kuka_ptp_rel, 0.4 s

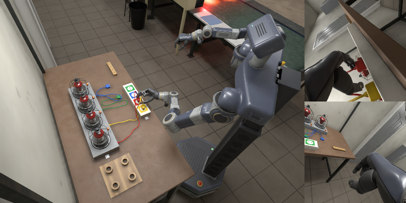R joints 88 93 -95 102 97 -27 -6, 522 -351 278, 33 10 -94, 90 28 35, 9, tips 15 30 124, 16 63 125, 6 44 74, -10 40 66, -21 39 59. L joints 5 42 -93 61 -41 -86 27, 581 96 82, 52 85 -11, -85 52 -1, 45, tips 15 -18 125, 19 -79 125, 6 -77 126, -10 -40 66, -22 -40 59. Torso joints 627. Base. Camera 157 824 1117, 26 -57 -78, -87 -48 6

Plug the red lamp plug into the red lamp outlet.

R: PTP_REL {A1 -0.19, A2 0.08, A3 0.00, A4 -0.13, A5 -0.02, A6 -0.03, A7 0.13}
L: PTP_REL {A1 -0.15, A2 -0.29, A3 -0.02, A4 -0.81, A5 -0.19, A6 0.39, A7 0.63}
L: GRIP(30.4)
L: SET_index({index_x 1.8, index_y 2.7, index_z 0.1})
L: SET_middle({middle_x -0.6, middle_y 0.9, middle_z 0.6})
L: SET_little({little_x 0.8, little_y 1.0, little_z 0.8})
